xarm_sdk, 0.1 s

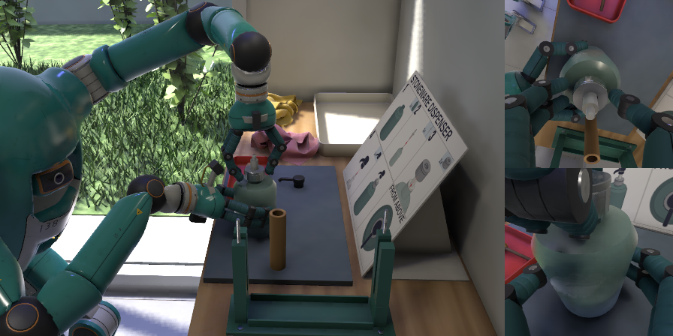R 558 63 68, 64 67 -38, 72 -69 -1, 78, tips 0 -50 145, 12 45 146, -12 45 147. L 559 67 147, 1 -1 -100, 87 49 0, 45, tips 0 32 145, 12 -30 147, -12 -30 147. Base. Camera 857 -875 651, -27 85 -45, 96 30 -2
right.set_servo_cartesian([558.4, 62.6, 67.7, -179.2, -67.7, 45.7])
right.set_gripper_position(526)
right.move_thumb(0.0, -49.7, 145.0)
right.move_index(11.5, 45.3, 145.7)
right.move_middle(-11.5, 45.5, 146.6)
left.set_servo_cartesian([558.9, 67.1, 147.1, 179.8, 0.7, 119.3])
left.set_gripper_position(302)
left.move_thumb(0.0, 31.5, 145.2)
left.move_index(11.5, -30.3, 146.7)
left.move_middle(-11.5, -30.4, 146.5)
base.move(0.0, 0.0, 0.0)

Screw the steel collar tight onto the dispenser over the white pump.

right.set_servo_cartesian([559.6, 61.8, 64.6, -179.6, -67.4, 45.9])
right.set_gripper_position(426)
right.move_thumb(0.0, -18.6, 141.0)
right.move_index(11.5, 21.4, 142.6)
right.move_middle(-11.5, 21.6, 143.6)
left.set_servo_cartesian([559.3, 67.2, 147.3, 180.2, 0.9, 146.9])
left.set_gripper_position(242)
left.move_thumb(0.0, 27.6, 145.2)
left.move_index(11.5, -25.8, 146.7)
left.move_middle(-11.5, -25.9, 146.5)
base.move(0.0, 0.1, 0.0)
